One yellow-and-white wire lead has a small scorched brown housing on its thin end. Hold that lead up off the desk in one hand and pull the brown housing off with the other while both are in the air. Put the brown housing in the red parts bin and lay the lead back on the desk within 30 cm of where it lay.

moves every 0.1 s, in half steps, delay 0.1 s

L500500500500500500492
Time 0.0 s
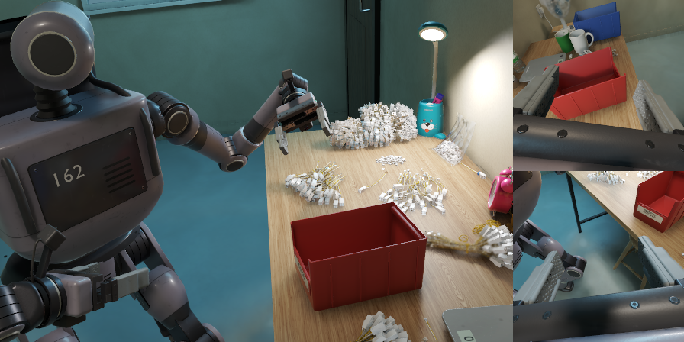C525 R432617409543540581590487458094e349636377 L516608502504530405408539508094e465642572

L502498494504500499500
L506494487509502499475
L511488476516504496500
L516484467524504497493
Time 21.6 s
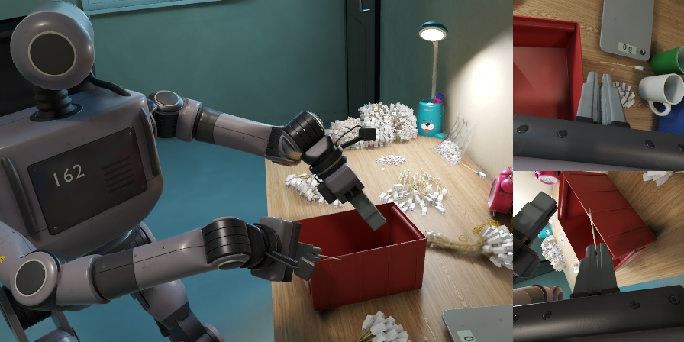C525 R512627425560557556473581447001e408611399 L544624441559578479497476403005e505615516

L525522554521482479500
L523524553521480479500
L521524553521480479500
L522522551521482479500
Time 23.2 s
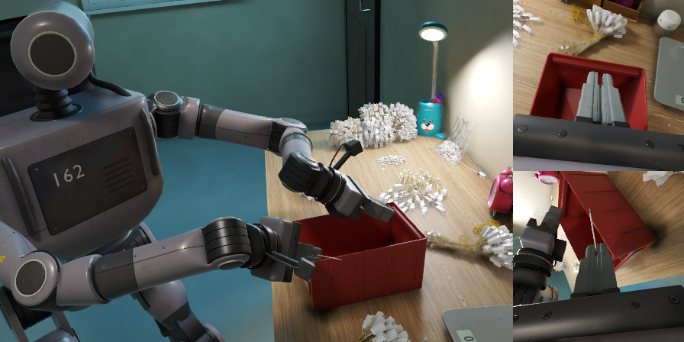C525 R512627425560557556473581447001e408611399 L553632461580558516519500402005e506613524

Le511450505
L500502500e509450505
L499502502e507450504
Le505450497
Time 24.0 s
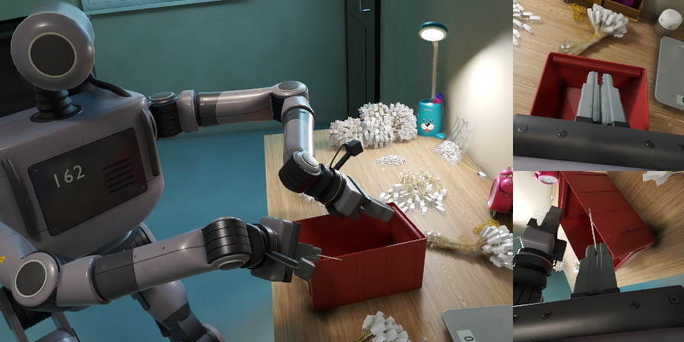C525 R512627425560557556473581447001e408611399 L553632461580558515519500402005e510591524

Le495450488
L499500502e493450487
Le490448484
Le488448479
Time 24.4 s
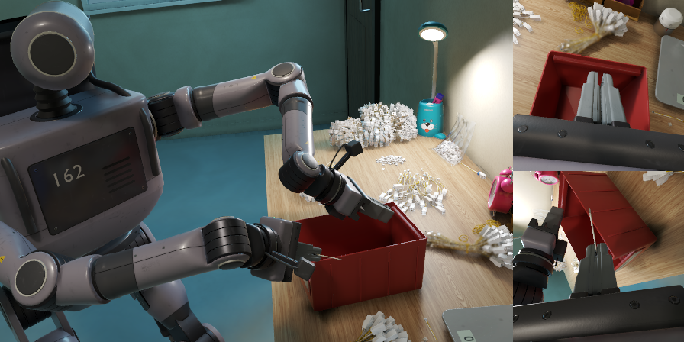C525 R512627425560557556473581447001e408611399 L553632461580558515519500402005e509580522

L498500499e484446476
Le482450476
L499500502501498503500
hold
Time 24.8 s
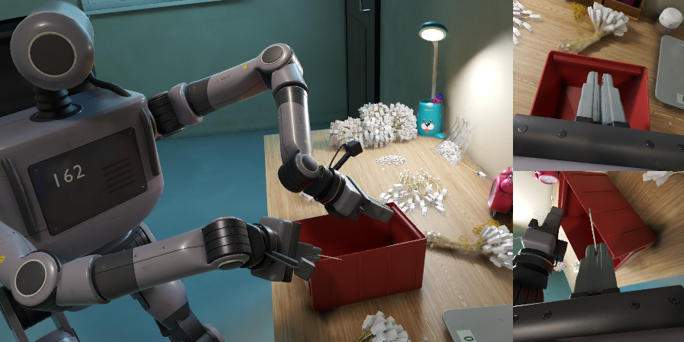C525 R512627425560557556473581447001e408611399 L553632461580558515519500402005e505568517

L502500501500500500500
R500500500 L500500500
hold
L500504500
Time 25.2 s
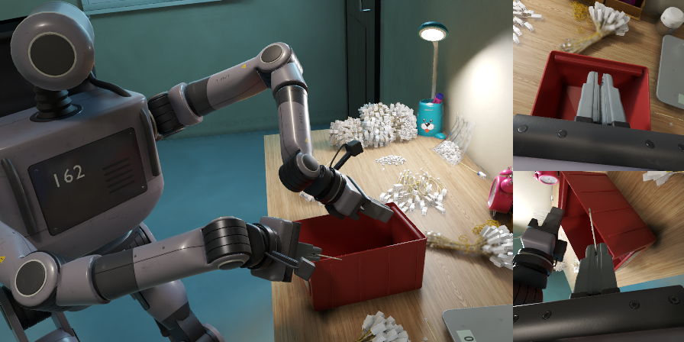C525 R512627425560557556473581447001e408611399 L553632461579559515519500402005e505568517

L500520500
L500540500e511534499
L497560501500498500500e516558496
L497572501e515568498
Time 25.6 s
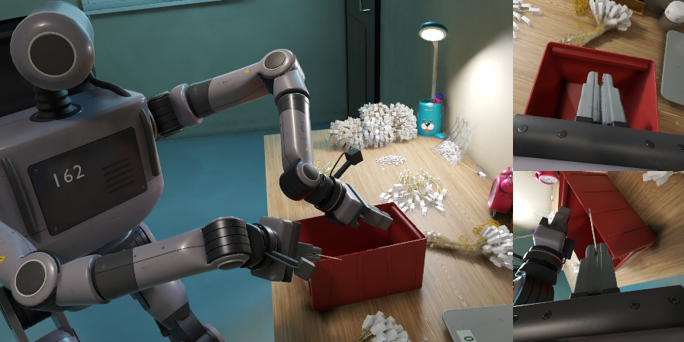C525 R512627425560557556473581447001e408611399 L553638461579559516519500402005e506571516

L498572499e512570502
L499568502e508562502
L499564502e503546497
L500562500
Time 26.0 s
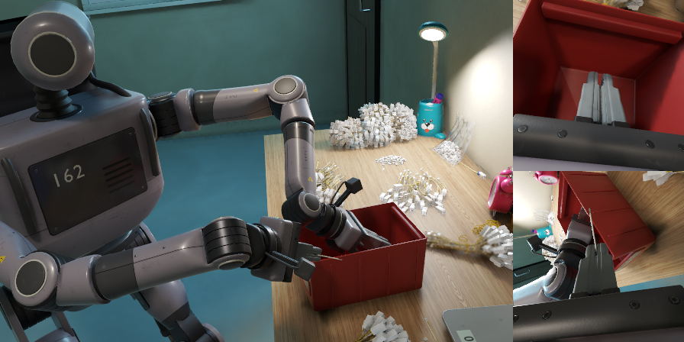C525 R512627425560557556473581447001e408611399 L552655461579559517520500402005e509586516

L498548499
L500534500500500500513
L500516500
hold
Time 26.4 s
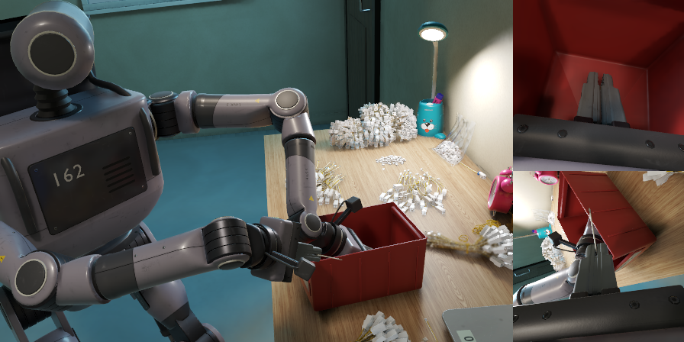C525 R512627425560557556473581447001e408611399 L552664461579559517520500402005e508593513

hold
hold
hold
hold
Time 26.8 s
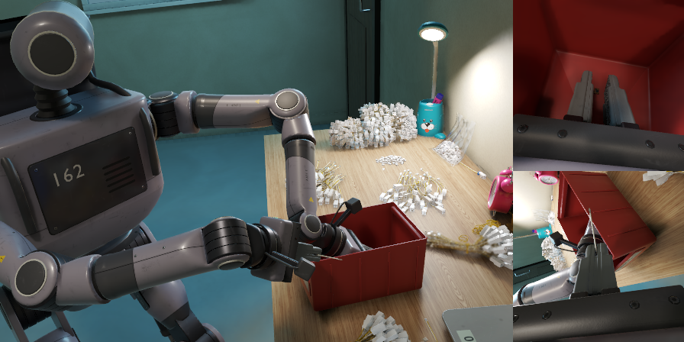C525 R512627425560557556473581447001e408611399 L552664461579559516520500402018e508593513

hold
hold
hold
hold
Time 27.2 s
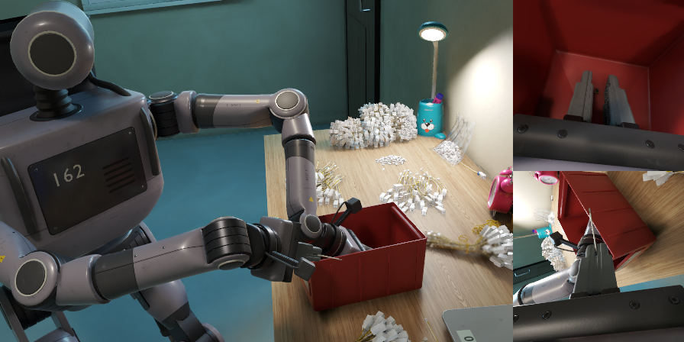C525 R512627425560557556473581447001e408611399 L552664461579559516520500402018e508593513

L500478500
L500452500
L501424498
L501406498
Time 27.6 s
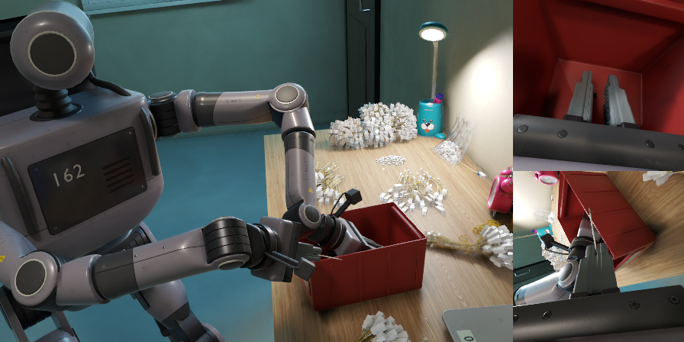C525 R512627425560557556473581447001e408611399 L552657461579559516520500402018e509590515

L497396497498502499500e498448527
L487402494496506501508e496450532
L467412486489516503500e495458536
L448428478482522503515
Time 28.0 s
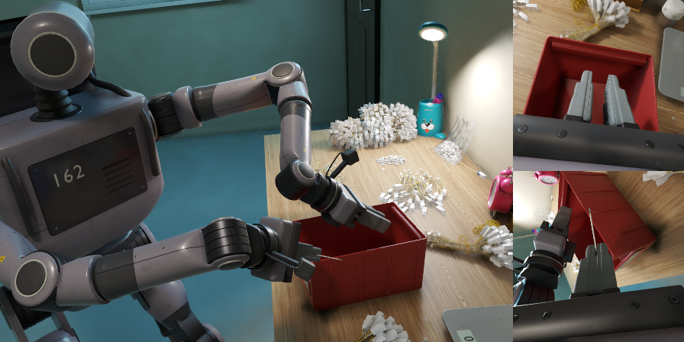C525 R512627425560557556473581447001e408611399 L550635460579560511516497401018e508580521

L439446475480526504500
L433462473478528504521
L431470472478528504500
L431474472478528504505
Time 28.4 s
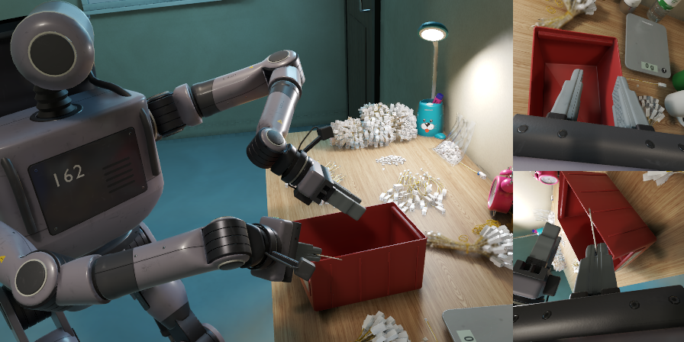C525 R512627425560557556473581447001e408611399 L536624454578561485496482402039e507575531

L433480473478528504500
L431484472477530506500
L431492472477528506500e497504522
L429498474478528504500e499506518
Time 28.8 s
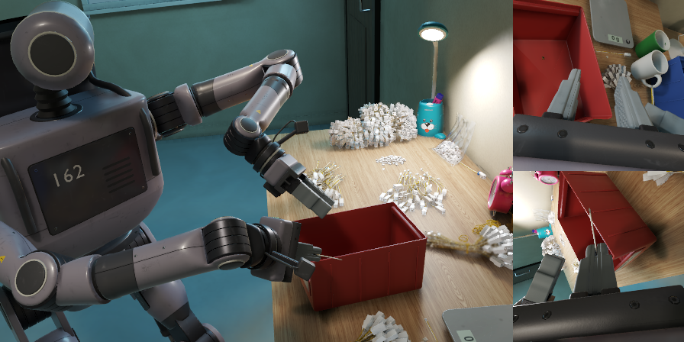C525 R512627425560557556473581447001e408611399 L520619448569559458475465410044e507576538

L428502476478528504500
L430508476478528504500
L430510476478530504500
L432508477480528504500
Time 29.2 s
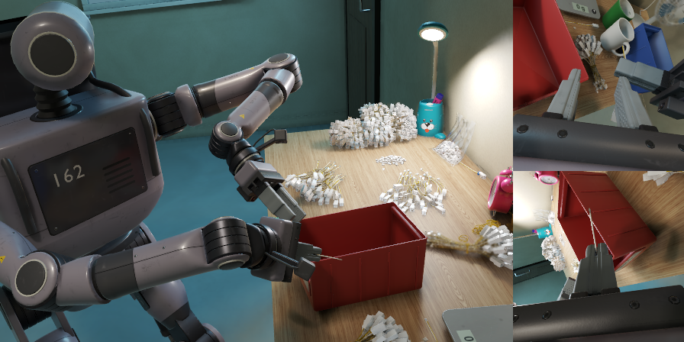C525 R512627425560557556473581447001e408611399 L504620443556551435458450424044e507579541

L443508480484522505500
L459506485488516505500
L479502494493510502500
hold
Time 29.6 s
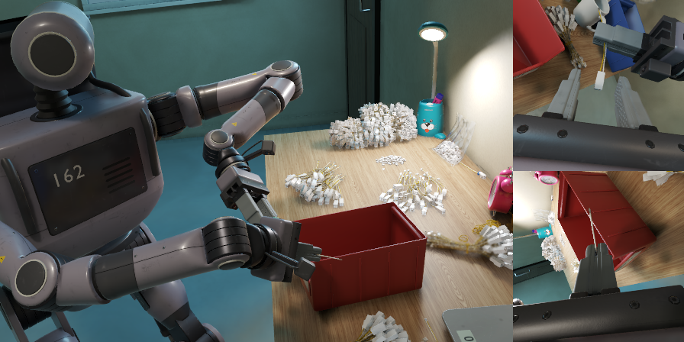C525 R512627425560557556473581447001e408611399 L493622439544544422449441438044e507583541

hold
hold
L500500500
L501500498500500500497
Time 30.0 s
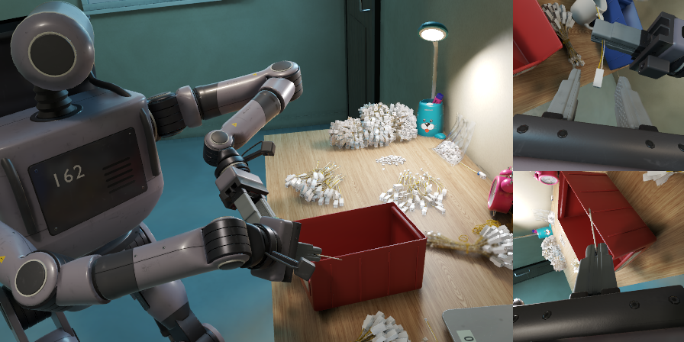C525 R512627425560557556473581447001e408611399 L493622439543544421448441438044e507584542

L506502494
L515504486
L520504477500500500493
L526504470500500500487e503492482
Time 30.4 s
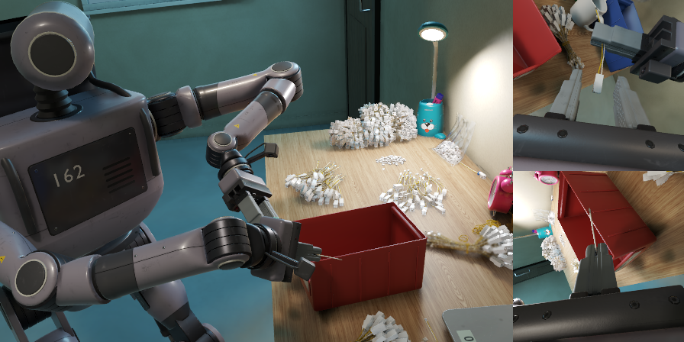C525 R512627425560557556473581447001e408611399 L495622436543544421448441438035e508584541

L528506469e501492475
L528506471500500500496
L522504475
L516502482
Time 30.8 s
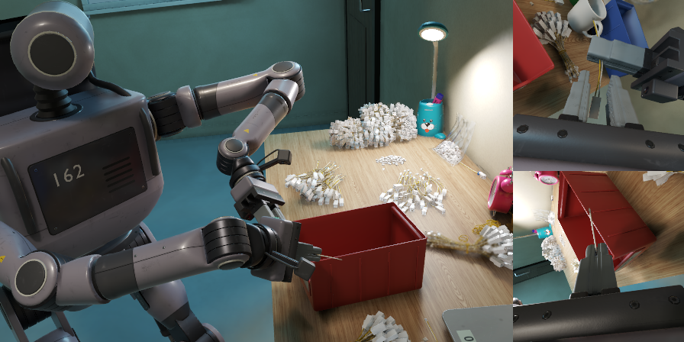C525 R512627425560557556473581447001e408611399 L502623430543544421448441438024e508583537

hold
L503500499
hold
hold
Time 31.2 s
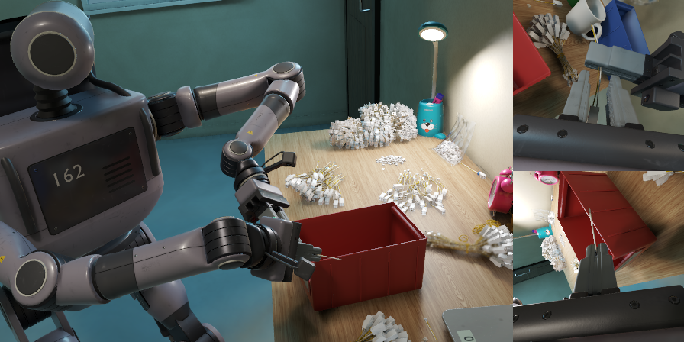C525 R512627425560557556473581447001e408611399 L503624428543544421448441438024e508583535

L501500503500500500496
L501498504500500500476
hold
hold
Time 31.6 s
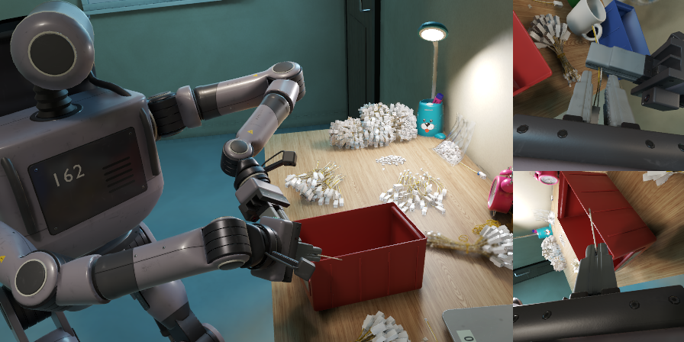C525 R512627425560557556473581447001e408611399 L503623429543544421448441438004e508583536

hold
hold
hold
hold
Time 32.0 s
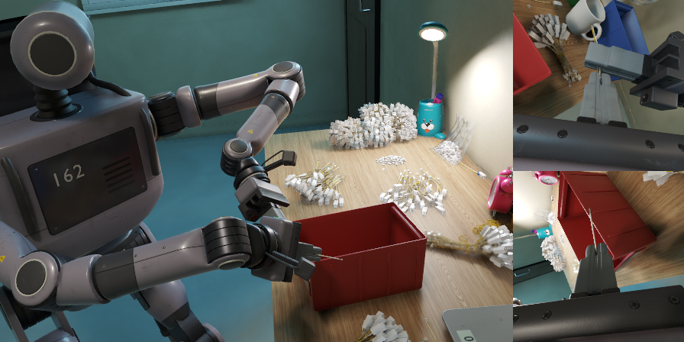C525 R512627425560557556473581447001e408611399 L503623428543544421448441439001e508583536

hold
R498500499500500500519
hold
hold
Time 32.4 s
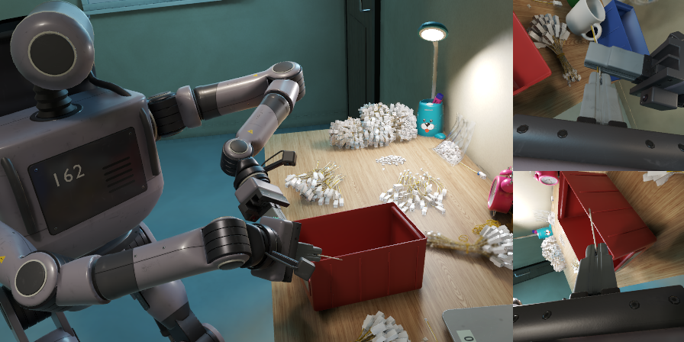C525 R512627425560557556473581447001e408611399 L503623428543544421448441439001e508583536

L500500500
hold
hold
R495494494500500500506
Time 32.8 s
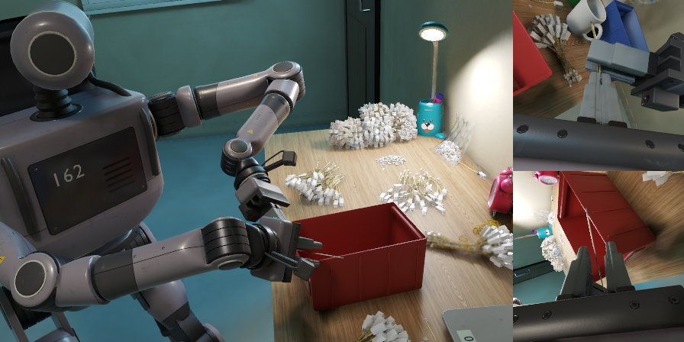C525 R512627425560557556473581447020e408611399 L503623429543544421448441438001e508583536

R486484485
R471472472500500500513
R458460460e470506461
R458458460500500500506 L505498510500496500500
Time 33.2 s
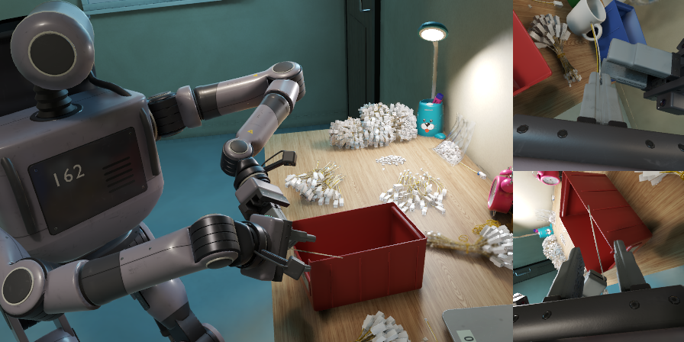C525 R507623421560557556473580447039e405611395 L503623429543544421448441438001e508583536

R466468467 L516498530504490501500
R479478481 L528496557510484501500
R490492493 L542494580514478502500
L549492593513472504500
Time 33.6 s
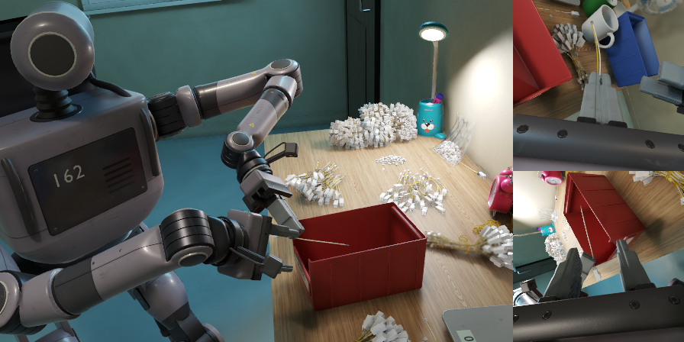C525 R501616415560557556473580447045e400611388 L508623438550548428455444431001e507582541

L550494595515472505500
L550494595515472505500e472500569
L550494595515472505500
R500500500 L550496597516470503500
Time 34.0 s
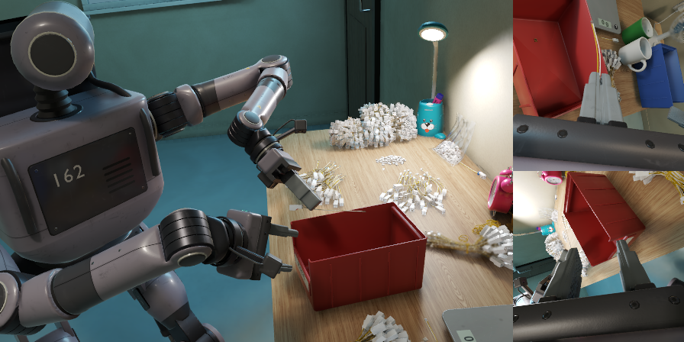C525 R500616415560557556473580447045e400611388 L519621459562557446473450417001e502583558

L550500597516470503500
L551504599515472505500
L549510599515472505500
L549514599516470503500
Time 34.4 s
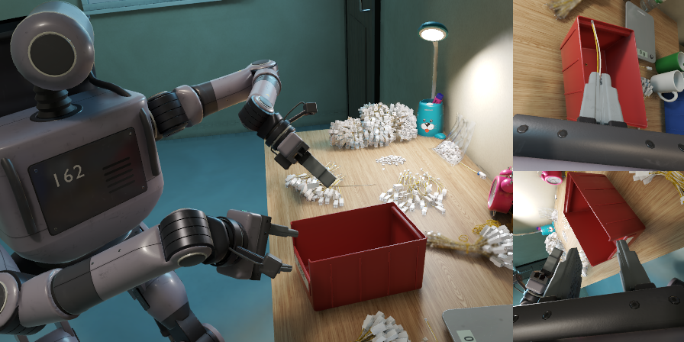C525 R500616415560557556473580447045e400611388 L529621481569565467494460409001e495588571

L548520596518470503500
L548526596518472503500
L546530594516474503500
L544536593513472504500
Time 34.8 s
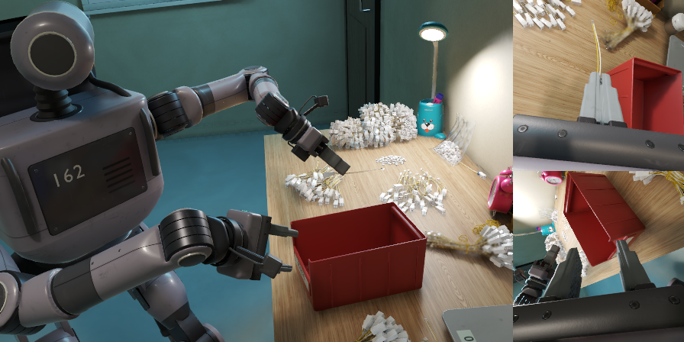C525 R500616415560557556473580447045e400611388 L540626503571569490515471405001e488593578

L543542593513472504500e475522520
L539544590514474502500e480518517
L540544588514474502500
L538548587515474505500
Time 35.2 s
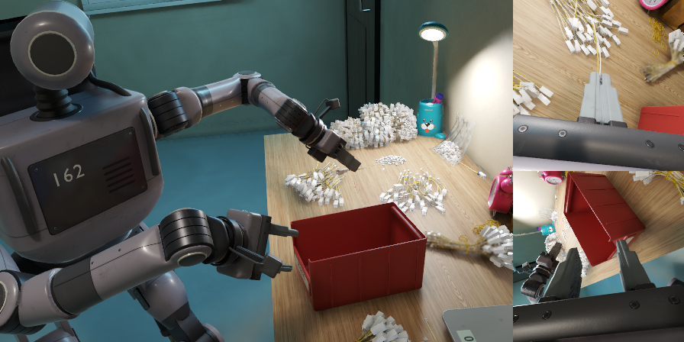C525 R500616415560557556473580447045e400611388 L549636524569571512535482408001e483597583

L538548587513476504500
L538548587514476502500
L536548586514474502500
L535550582511476504500
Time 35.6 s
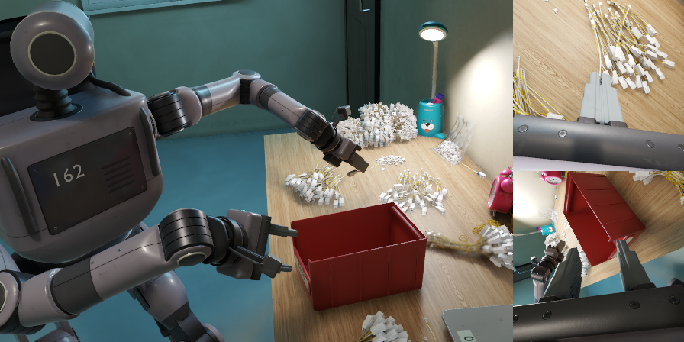C525 R500616415560557556473580447045e400611388 L558647543562571533553493415001e482597584

L530556572511480504500
L520562550508486502500
L510568522
L501556504500498500500
